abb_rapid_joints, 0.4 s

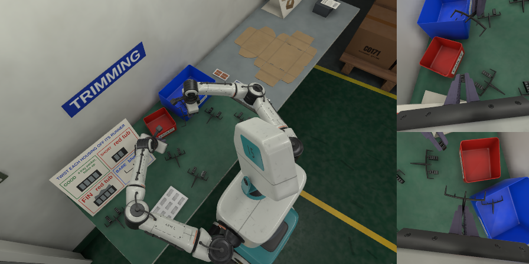R joints 88 32 -72 80 79 -102 -10, 567 -199 950, 13 -3 -99, 82 -56 12, 6. L joints 102 22 -109 77 112 -48 151, 597 -3 905, 23 -46 -85, -96 -25 -13, 13. Torso joints 302. Base. Camera 22 319 2141, 33 -34 -88, -77 -63 -4
T_ROB_R: MoveAbsJ [88.3,32.0,-72.4,79.8,79.0,-102.2,-10.5], vmax, fine, tool0;
T_ROB_R: g_MoveTo 5.7;
T_ROB_L: MoveAbsJ [101.8,21.6,-108.9,76.9,112.0,-48.0,150.9], vmax, fine, tool0;
T_ROB_L: g_MoveTo 12.9;
Set_torso [301.8];
Set_base [0.0,0.0,0.0];

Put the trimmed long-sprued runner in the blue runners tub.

T_ROB_R: MoveAbsJ [89.1,36.5,-73.2,68.3,75.3,-96.7,-10.1], vmax, fine, tool0;
T_ROB_R: g_MoveTo 0.0;
T_ROB_L: MoveAbsJ [99.2,7.9,-112.7,60.6,105.3,-38.3,153.4], vmax, fine, tool0;
T_ROB_L: g_MoveTo 0.0;
